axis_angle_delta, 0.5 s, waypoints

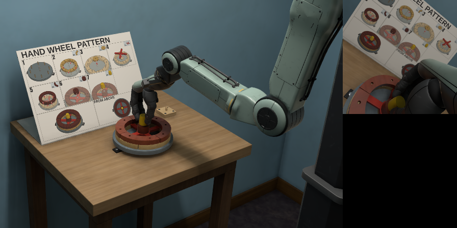R 587 146 94, 0 1 -100, 100 9 0, 18, tips 19 36 148, 31 73 150, 8 73 150, -13 52 68. Base. Camera -702 858 854, 75 -48 -45, -51 -86 6

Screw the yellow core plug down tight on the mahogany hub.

position: 0.0 0.0 0.0; rotation: -0.02 0.01 -1.00 34.6; gripper: 0.3; thumb: 0.5 3.0 -1.1; index: -0.2 -1.5 -0.6; middle: -0.1 -1.6 -0.7; ring: 0.0 0.0 0.0
base: 0.0 0.0 0.0
